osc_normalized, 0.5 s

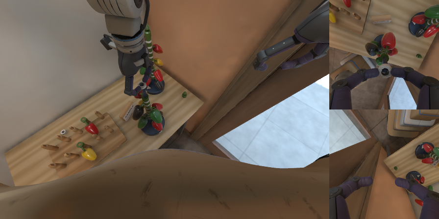R 287 -282 1218, 15 1 -99, -4 100 0, 39, tips 0 -28 130, 0 27 131. L 319 53 1131, 3 1 -100, 87 -50 2, 20, tips 0 20 129, 0 -16 130. Base. Camera 79 -5 1436, 45 -2 -89, -6 -100 0

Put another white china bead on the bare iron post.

[0.000, 0.000, 0.000, 0.000, 0.000, 0.000, 0.37, 0.000, 0.000, 0.000, 0.000, 0.000, 0.000, 0.002, 0.000, -0.306, 0.000, 0.000, 0.000, 0.92, 0.000, 0.000, 0.000, 0.000, 0.000, 0.000, 0.000, 0.000, 0.000]
